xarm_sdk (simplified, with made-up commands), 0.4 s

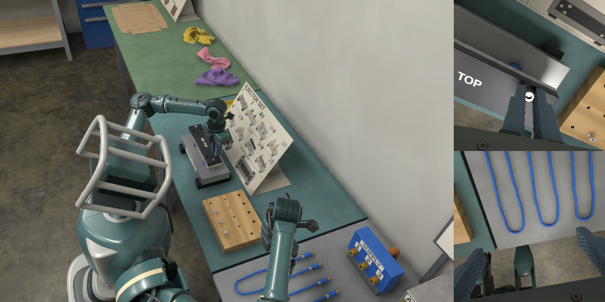R 384 -252 246, 0 0 -100, 0 -100 0, 110. L 434 297 147, 1 0 -100, 24 -97 0, 10. Base. Camera 15 -673 1140, 32 66 -68, 92 -39 5
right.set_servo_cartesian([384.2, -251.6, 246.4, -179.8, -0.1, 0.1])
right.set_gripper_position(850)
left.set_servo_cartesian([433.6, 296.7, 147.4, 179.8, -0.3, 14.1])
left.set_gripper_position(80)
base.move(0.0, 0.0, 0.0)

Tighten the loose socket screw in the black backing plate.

right.set_servo_cartesian([383.7, -251.4, 246.8, -179.8, -0.1, 0.1])
left.set_servo_cartesian([431.6, 297.1, 147.4, 180.1, 0.0, -36.0])
left.set_gripper_position(0)
base.move(0.0, -0.1, 0.0)
